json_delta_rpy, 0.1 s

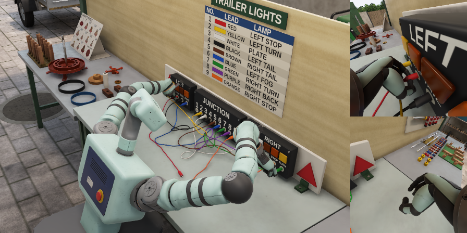R 550 -306 992, 33 31 -89, 17 -95 -26, 11, tips 14 23 90, 14 56 91, 5 36 62. L 734 609 852, 57 -4 -82, 1 -100 6, 2, tips 13 -27 90, 16 -46 92, 6 -38 52. Base. Camera -387 -1125 1918, 47 73 -50, 84 -54 0

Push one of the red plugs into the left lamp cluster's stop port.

{"right": {"grip": 0.14}, "left": {"grip": 0.01, "thumb": {"thumb_x": -1.0, "thumb_y": 10.0, "thumb_z": 4.0}, "index": {"index_x": -2.0, "index_y": -10.0, "index_z": 5.0}}}
